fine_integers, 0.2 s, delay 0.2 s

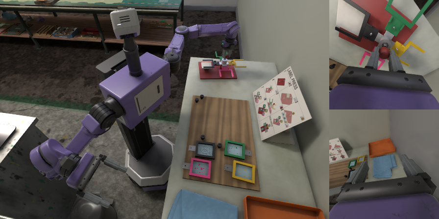R 400 -414 431, 87 34 -36, 37 -93 3, 94. L 185 744 149, 1 -1 -100, 53 85 0, 30. Base. Camera 645 -428 986, -45 45 -77, 76 65 -5
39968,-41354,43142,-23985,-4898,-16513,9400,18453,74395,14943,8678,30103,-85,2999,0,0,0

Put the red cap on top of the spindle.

40007,-41377,43111,-23990,-4892,-16509,9400,17713,75027,14329,8625,30131,-54,18,1,0,1
